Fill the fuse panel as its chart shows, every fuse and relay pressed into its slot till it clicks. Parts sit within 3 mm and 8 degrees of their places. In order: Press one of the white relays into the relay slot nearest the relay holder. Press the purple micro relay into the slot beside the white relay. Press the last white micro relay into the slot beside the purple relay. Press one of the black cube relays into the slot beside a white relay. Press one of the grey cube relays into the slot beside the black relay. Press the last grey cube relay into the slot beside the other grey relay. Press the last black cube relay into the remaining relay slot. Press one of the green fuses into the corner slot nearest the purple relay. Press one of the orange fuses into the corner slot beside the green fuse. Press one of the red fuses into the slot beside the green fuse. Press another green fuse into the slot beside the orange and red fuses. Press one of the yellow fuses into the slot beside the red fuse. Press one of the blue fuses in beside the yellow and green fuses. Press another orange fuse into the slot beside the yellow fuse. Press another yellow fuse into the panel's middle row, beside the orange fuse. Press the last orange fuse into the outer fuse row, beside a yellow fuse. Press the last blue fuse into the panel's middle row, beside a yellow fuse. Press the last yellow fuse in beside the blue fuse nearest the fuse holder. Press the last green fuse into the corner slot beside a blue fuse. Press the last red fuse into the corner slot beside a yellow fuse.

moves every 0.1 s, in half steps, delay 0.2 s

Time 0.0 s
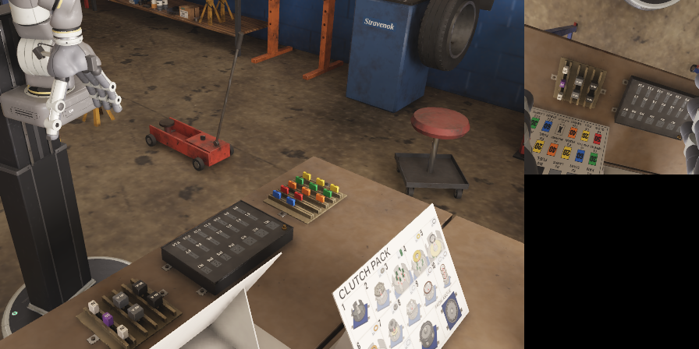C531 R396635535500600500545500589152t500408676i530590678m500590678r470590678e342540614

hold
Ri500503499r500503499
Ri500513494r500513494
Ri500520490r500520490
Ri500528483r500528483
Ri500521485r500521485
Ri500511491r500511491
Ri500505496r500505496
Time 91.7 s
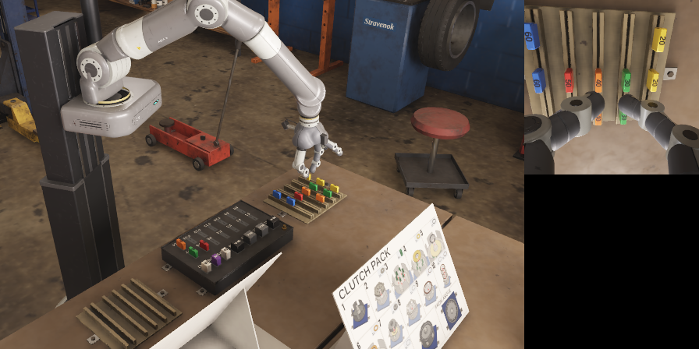C531 R544722624507599508567489573013t500481676i530625657m500517678r470625656e470588599

R502518500
hold
hold
hold
R498512500
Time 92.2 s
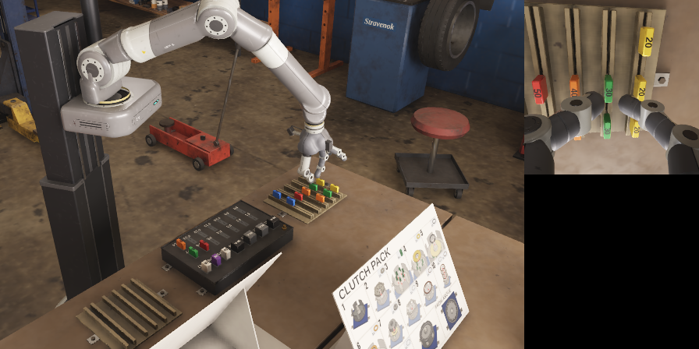C531 R547728626508599508567489573013t500481676i530625657m500517678r470625656e472591600

R498526500
R500532500
R500528500t500505500m500495500
R500520498m500494500
R500510498t500506500m500494500
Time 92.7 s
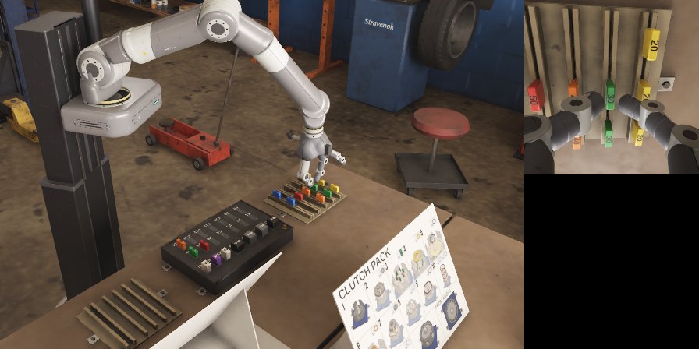C531 R546734626507599508567489573013t500481676i530625657m500517678r470625656e474595600

Rt500501499m500498499
Rt500510495i500497502m500484492r500496503
Rt500519490i500494505m500469482r500493506
R500496500t500527486i500493506m500460475r500493506
R500480500i500492506r500492506
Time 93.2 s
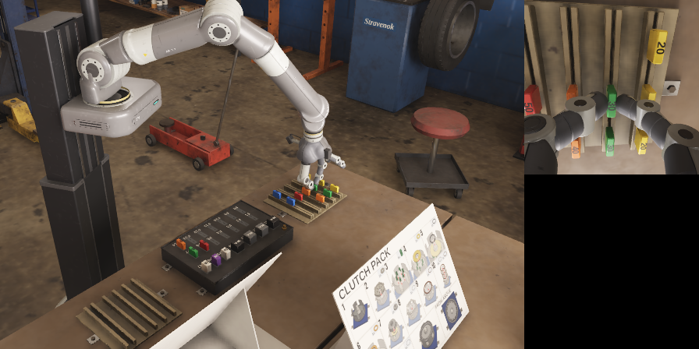C531 R546736626508599508567489573004t500485675i530623659m500512678r470623658e475596600

R500460498t500525487i500492506r500492506
R493434495i500492506r500492505
R483420488i500492505r500492505
R461434468i500492505r500492505
R437460448i500492505r500492505
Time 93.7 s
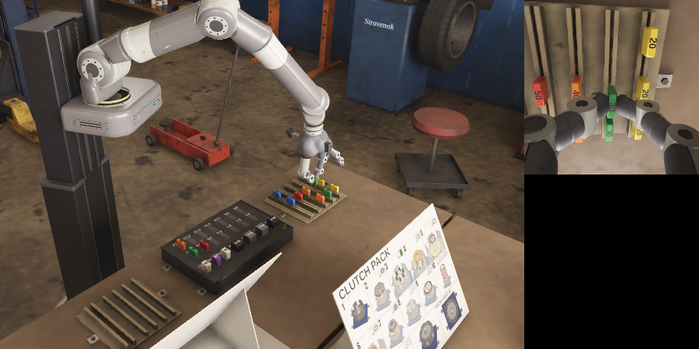C531 R545725625508599508567488573002t500487675i530611667m500512677r470611667e469586599

R426482437i500492505r500492505e451456452
R421496433i500493504r500492504
R421502433r500492504
R422500435
R422500435
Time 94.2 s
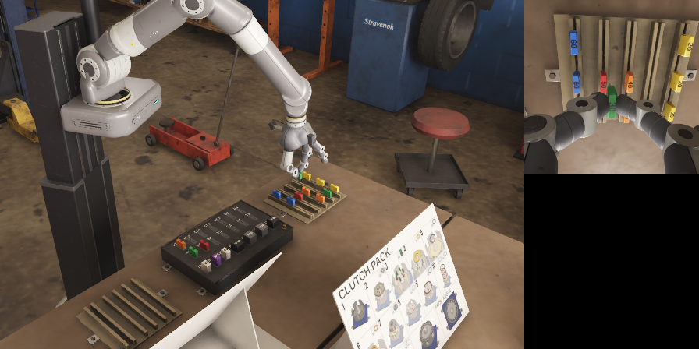C531 R527717610508599508567488573002t500487675i530600675m500512677r470599674e456574588

R419500433i500498500
R421500433
R422500435i500498501
R422500435
R422500435
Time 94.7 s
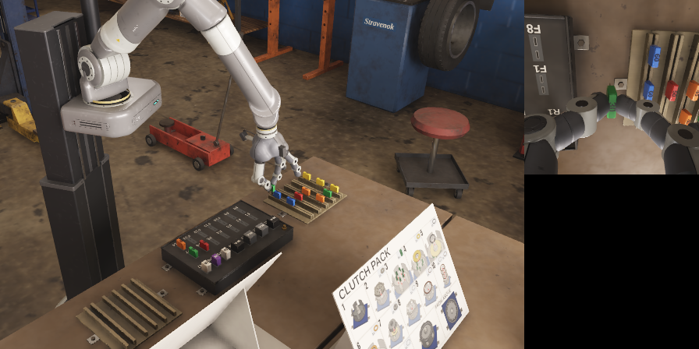C531 R505717591508599508567488573002t500487675i530596675m500512677r470595676e442566578

R422502435
R423500433
R421500433
R419500433
R422500435
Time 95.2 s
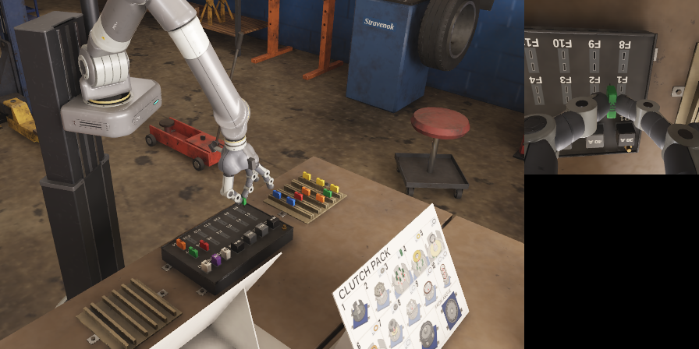C531 R483717573508599508567488573002t500487675i530596676m500512677r470595676e426563568

R422500435
R422502435
R426506437
R439524450
R457540466
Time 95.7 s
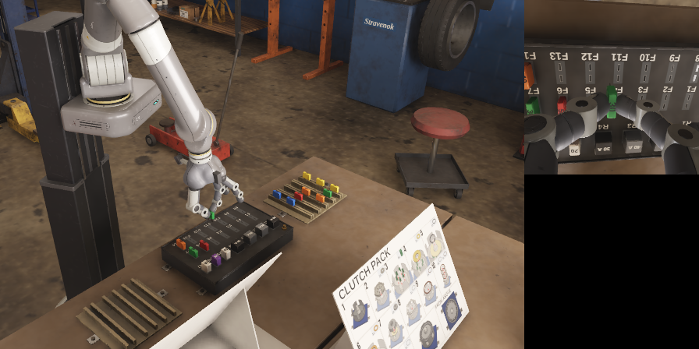C531 R461717555508599508567488573002t500487675i530596676m500512677r470595676e408562560

R480540482
R493530493
R498514500
hold
R500500500
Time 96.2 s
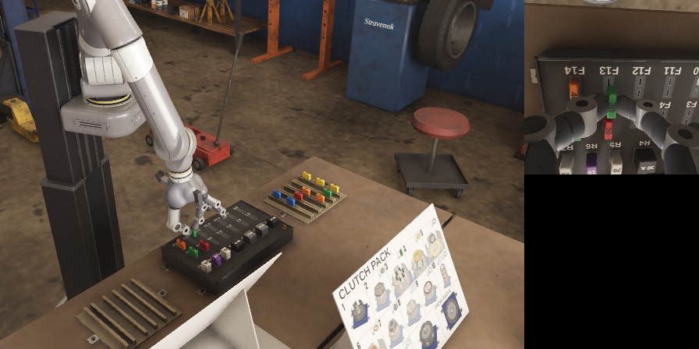C531 R453726548508599509567488573002t500487675i530596676m500512677r470595676e408567554

hold
hold
R500502500
R500504500
R500510500
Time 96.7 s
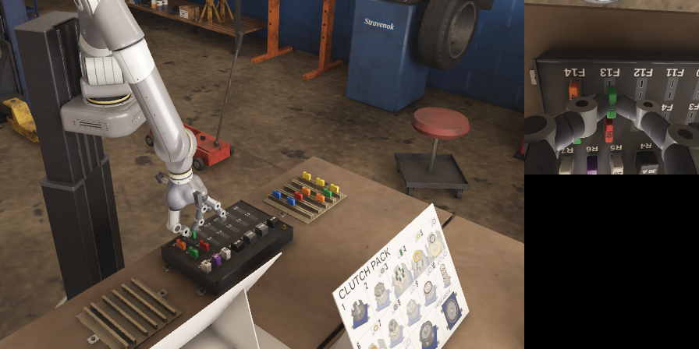C531 R453726548508599508567489573002t500487675i530596676m500512677r470595676e409567554

R500512500
R500508502
hold
hold
hold
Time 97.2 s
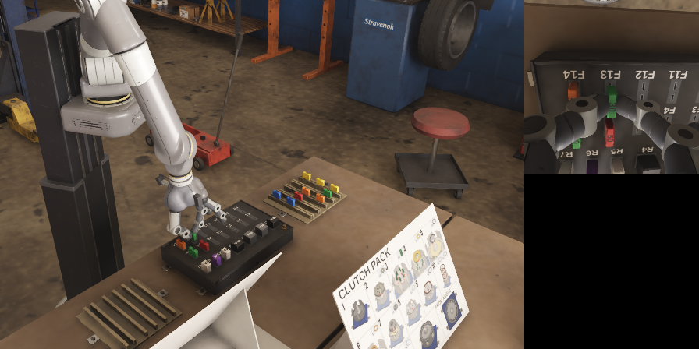C531 R453728548508599508567489573002t500487675i530596676m500512677r470595676e410569554

R502512500
R500520500
R500522500
R500524500
R500520500
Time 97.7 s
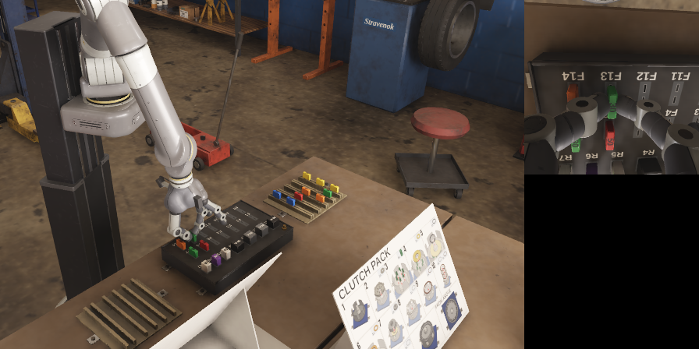C531 R453730548508599508567489573002t500487674i530596676m500512677r470595676e412570553

hold
hold
R502508500t500512495m500478491
R500500500t500499500m500499500
R500500500t500499500m500501500
R500500500t500498500m500502500
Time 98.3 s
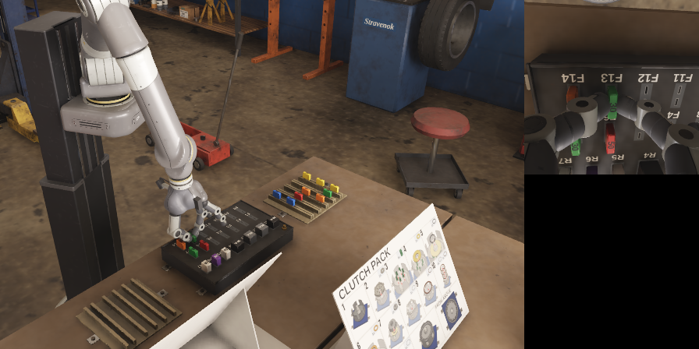C531 R453730548508599508567489573004t500486675i530596676m500513678r470595676e412570553

R502498500
R502492500
R500470502t500500499m500499499
R505448508
R529448531i500507497m500501500r500507497
R556462557t500498501i500517490r500517491
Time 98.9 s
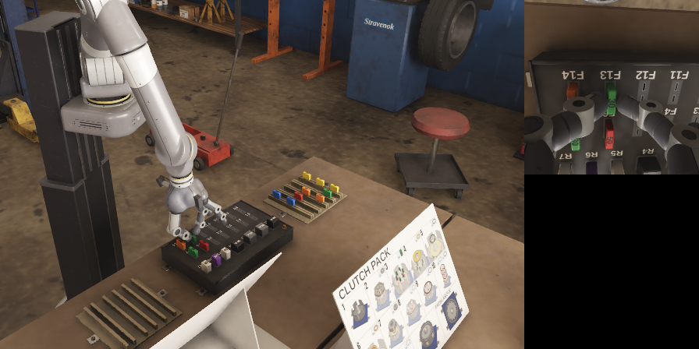C531 R453726549508599508567489573007t500484674i530596676m500515677r470595676e408566556

R571482574t500497502i500521487m500502501r500520488
R574494579i500518487m500502501r500519487
R574500581t500497501i500512491r500514490
R576500581r500509493
R574500579i500505496r500504496
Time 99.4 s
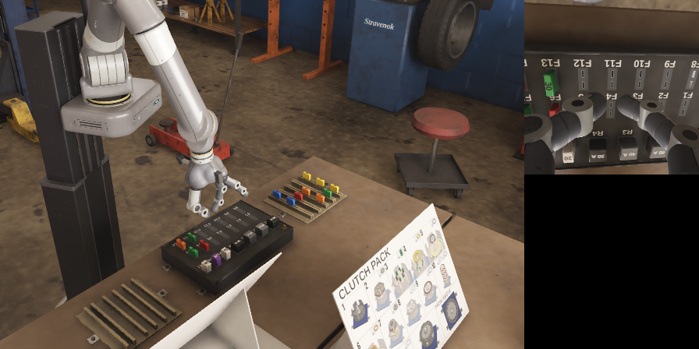C531 R470719566508599508567489573011t500482676i530618663m500516678r470617663e423562567

R574500579i500504496
R576500579i500503497r500503498
R574500581i500504497r500503497
R576500581r500504496
R576500579i500503497r500502498
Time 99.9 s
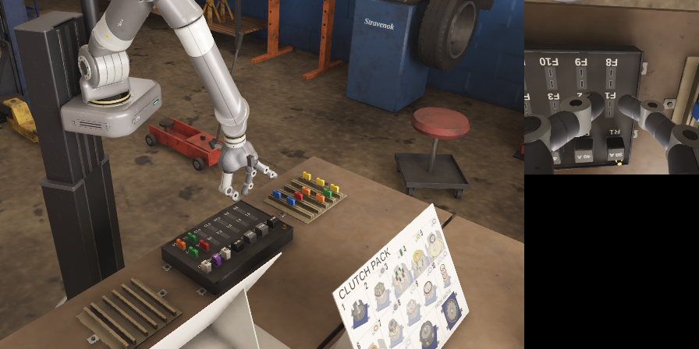C531 R491719588507599508567489573013t500481676i530621660m500517678r470622659e440564580

R574500579
R574498579e544522536
R574498579e544526536
R576500579
R576500581
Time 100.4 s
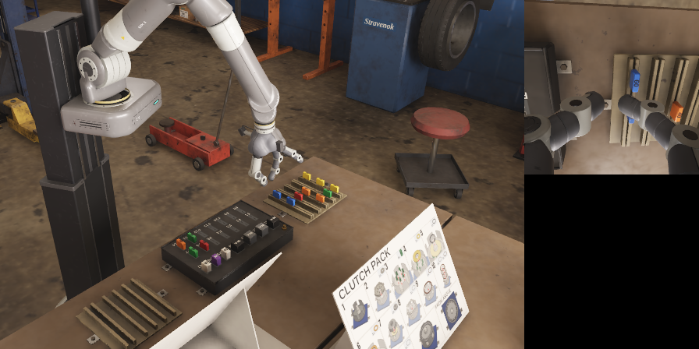C531 R512719611507599508567489573013t500480676i530625657m500517678r470624657e454569592

R574500579
R574500577
R572506578
R565522568
R553536555500498498500
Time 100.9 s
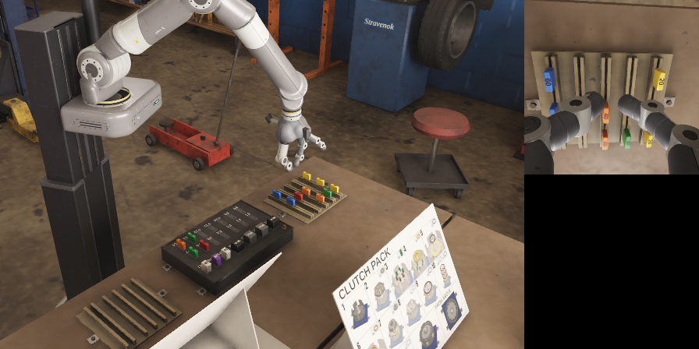C531 R533719633507599508567489573013t500480676i530625657m500517678r470625657e466579605

R531540533
R511534513
R500520500
hold
R500500498
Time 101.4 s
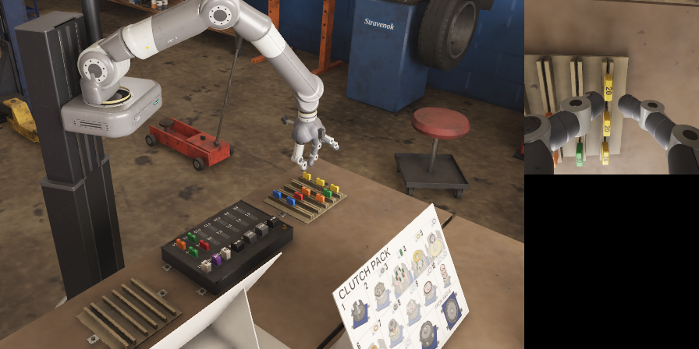C531 R542728643507599508567489574013t500480676i530625657m500517678r470625657e473589611

hold
R500502500
R500512500
R500522498
R500528498
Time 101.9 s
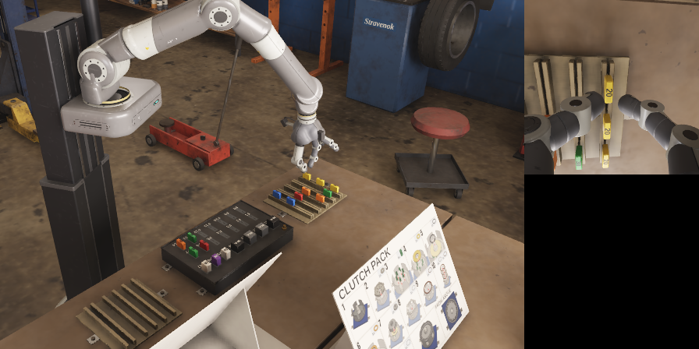C531 R542729643508599508567489574013t500480676i530625657m500517678r470625657e474590611

R500528500t500504500m500496500
R500520500t500505500m500495500
R500510500m500495500
Rt500505500m500495500
Rt500505498i500499501m500491496r500499501
